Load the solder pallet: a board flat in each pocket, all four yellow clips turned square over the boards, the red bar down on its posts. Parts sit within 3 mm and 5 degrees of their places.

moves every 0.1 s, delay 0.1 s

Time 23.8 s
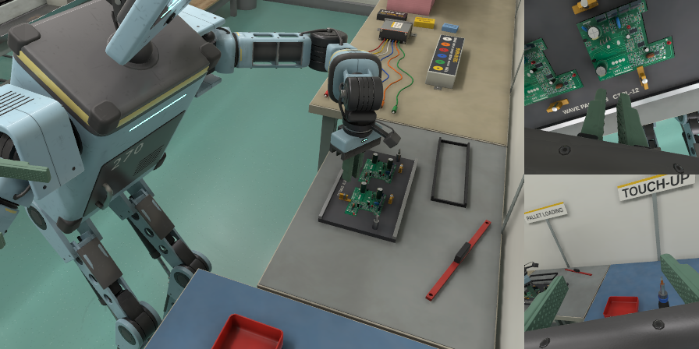C538 R425604368599507489489501401110e355674374 L549680482500600499419500442014e539637558

L513501531501550499500e493497528
L514502531500549500500e492496528
L512505528500540500500
L509507522500528500500
L505505512500515500500
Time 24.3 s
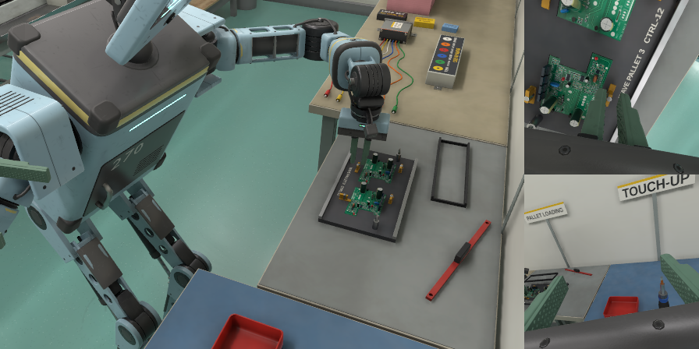C538 R425604368599507489489501401110e355674374 L556682499501600499405501530014e535636572

hold
hold
L500506499501500500500
L500511499
L499511499
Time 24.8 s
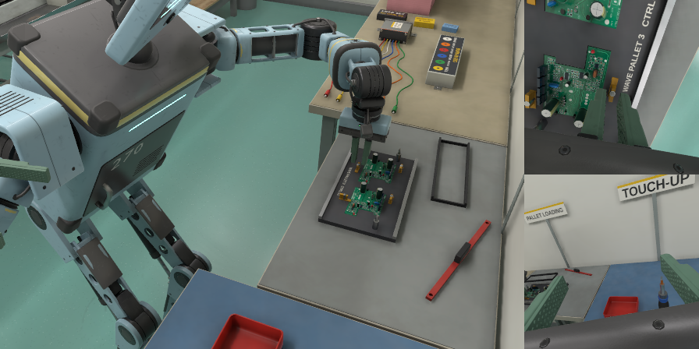C538 R425604368599507489489501401110e355674374 L557684501501600500407501538014e534636574

L499508500
L500504500
hold
hold
hold
L500500500500493500485
